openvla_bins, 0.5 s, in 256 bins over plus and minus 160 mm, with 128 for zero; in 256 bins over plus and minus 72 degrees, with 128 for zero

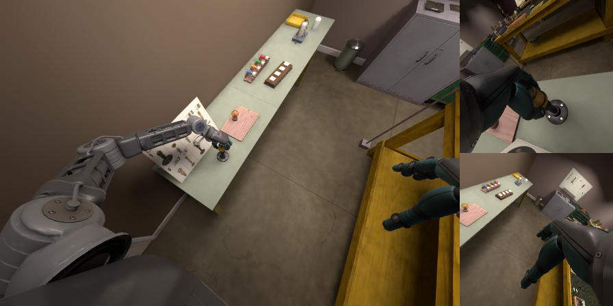R 300 75 274, 0 43 90, 57 -74 35, 96, tips 15 -12 123, 21 106 124, 4 106 125, -13 107 122. L -46 -31 858, 0 41 91, -100 -1 1, 38, tips 16 -21 124, 24 -75 125, 6 -74 125, -10 -41 57. Base. Camera 1746, 0 -43 -91

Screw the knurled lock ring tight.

128 128 128 128 128 128 255 128 128 128 128 128 128 128 128 128 128 128 128 129 128 128 128 167 209 62 128 131 129 128 126 128 128 127 128 128 127 127 128 128 128
